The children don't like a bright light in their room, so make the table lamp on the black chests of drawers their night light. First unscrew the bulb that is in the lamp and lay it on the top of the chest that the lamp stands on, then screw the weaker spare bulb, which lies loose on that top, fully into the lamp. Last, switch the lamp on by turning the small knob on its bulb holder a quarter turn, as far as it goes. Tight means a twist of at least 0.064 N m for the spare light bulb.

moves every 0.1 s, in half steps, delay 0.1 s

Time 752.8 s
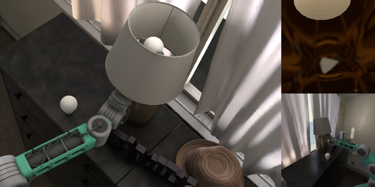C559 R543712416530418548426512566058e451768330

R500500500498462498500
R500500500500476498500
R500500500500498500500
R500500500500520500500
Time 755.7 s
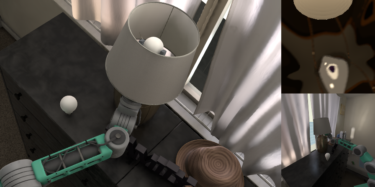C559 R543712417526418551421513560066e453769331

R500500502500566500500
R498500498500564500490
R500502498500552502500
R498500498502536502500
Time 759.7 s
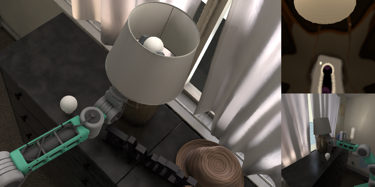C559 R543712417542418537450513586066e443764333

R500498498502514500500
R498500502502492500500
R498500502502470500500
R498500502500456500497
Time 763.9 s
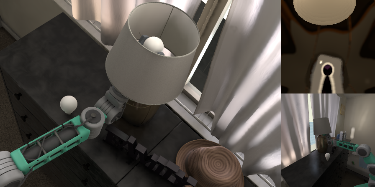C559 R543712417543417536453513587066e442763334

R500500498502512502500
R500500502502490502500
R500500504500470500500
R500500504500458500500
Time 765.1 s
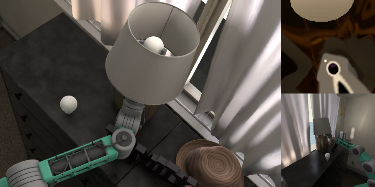C559 R544712416517417554412512546065e460774331

R498498502500544500500
R498498502500562500500
R500500502500570500500
R500500500500568500490
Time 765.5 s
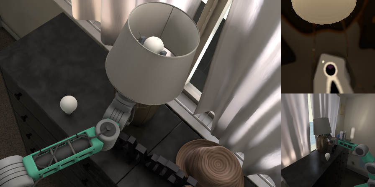C559 R543712417533417546432513572066e450767331

R498500498500554502500
R498500498502538502500
R498498498502514500500
R500500502502490500500
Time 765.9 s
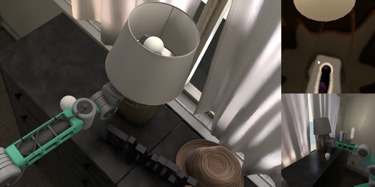C559 R543712417546417532459513590059e441763335

R500500502500470500500
R500500504500456500500
R500500502500446500500
R500500502500442500500
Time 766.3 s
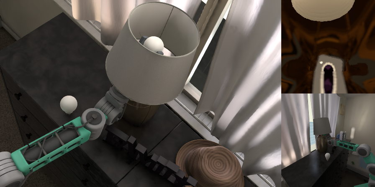C559 R543712417535417543435512575058e446765332

R500500500500444500500
R500500500498448498508
R500500500498460498500
R500500500500478498500
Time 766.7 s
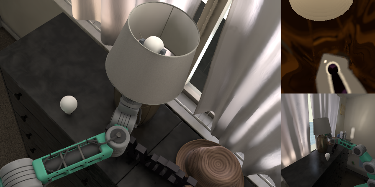C559 R543712416519417553414512550058e456771331

R500500502500500498500
R502500502500520500500
R500498500500544500500
R498498500500560500500
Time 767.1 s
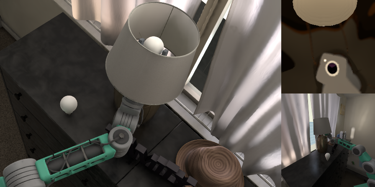C559 R543712417524417550420512558066e455769331

R500502502498568500500
R500502502500568502490
R498500498500556502500
R496500498502538502500
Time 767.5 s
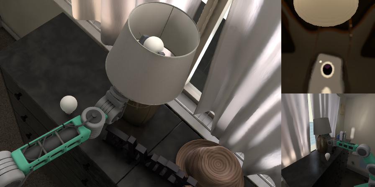C559 R543712417543417536453513587066e442763334

R500500498502512502500
R500500502502490500500
R500500502500470500500
R500500504500456500500
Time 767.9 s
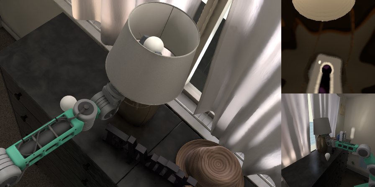C559 R543712417544417535454512588058e441763335

R500500502500448500500
R500500502500442500500
R500500500500442500500
R500500500500448498508
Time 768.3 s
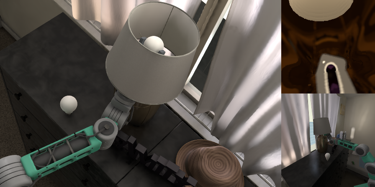C559 R543712416526417549421511560058e453768331

R500500500498462498500
R500500500498476498500
R500500500498498498500
R502500502500520498500
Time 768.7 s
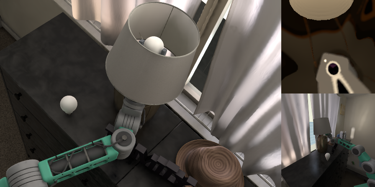C559 R543712416516417554412512546066e460773331

R498498502500544500500
R498500502500560500500
R498500502500568500500
R502502502500568502490
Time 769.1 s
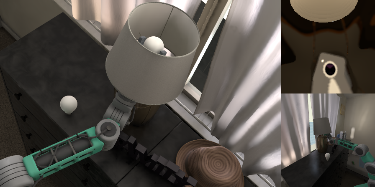C559 R543712417535417543436513576066e447765332

R500500500500556502500
R496498496502538502500
R500500498502512502500
R500500502502490500500
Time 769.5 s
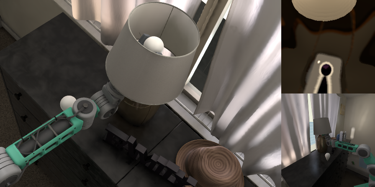C559 R543712417546417532459513590065e441763335

R500500502500470500500
R500500502500456500500
R500500502500448500500
R498500502500442500500
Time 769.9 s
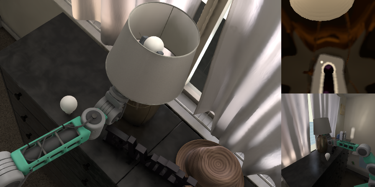C559 R543712417538417541439512579058e443763333

R498500500498442498500
R500500500498448498500
R500500500500462498500
R500500500500474498500
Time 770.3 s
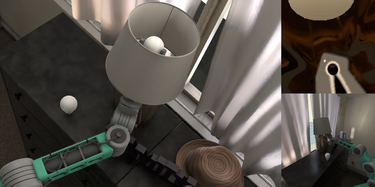C559 R543712416518417553413512548058e459772331

hold
hold
hold
R500500502498510500508
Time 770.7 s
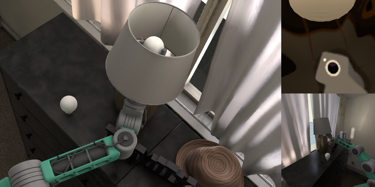C559 R543712416515417553411512543058e461774332

R500500502498526500500
R502500502500546500500
R502500502500560500500
R500502502500568500500
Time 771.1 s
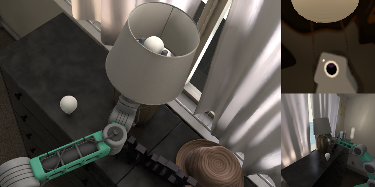C559 R544712417529417547427512567066e451767331

R498500500500568500490
R498500500500554502500
R498498498502536502500
R500498498502514502500
